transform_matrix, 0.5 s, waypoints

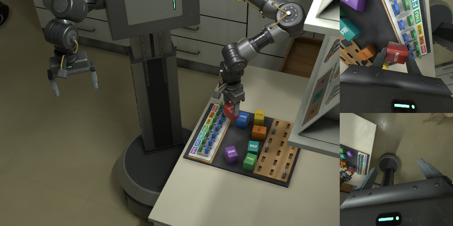R 542 -326 521, 0 0 -100, 0 -100 0, 110. L 388 228 119, 1 0 -100, -95 -31 -1, 51. Base. Camera 1781 -226 1606, -69 10 -71, 22 97 -7
right matrix: 1.000 0.000 -0.001 0.542 0.000 -1.000 0.000 -0.326 -0.001 0.000 -1.000 0.521; gripper: 0.110
left matrix: 0.310 -0.951 0.006 0.388 -0.951 -0.310 0.002 0.228 0.000 -0.006 -1.000 0.119; gripper: 0.051
base: 0.000 0.000 0.000

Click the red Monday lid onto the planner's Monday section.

right matrix: 1.000 0.000 0.000 0.542 0.000 -1.000 0.000 -0.327 0.000 0.000 -1.000 0.521
left matrix: 0.811 -0.585 -0.008 0.299 -0.585 -0.811 0.002 0.226 -0.008 0.003 -1.000 0.115; gripper: 0.041
